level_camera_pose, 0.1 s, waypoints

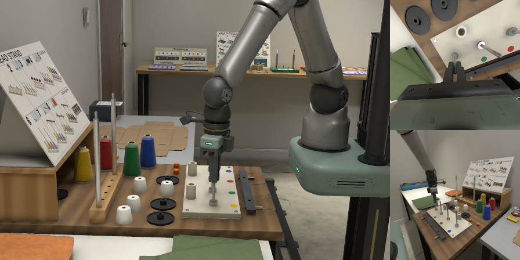R 62 454 1187, 0 100 0, 34 0 94, 7. Camera 1353, 1 27 96, 100 -2 0
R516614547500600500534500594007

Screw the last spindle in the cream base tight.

R515613547500600500559500581000
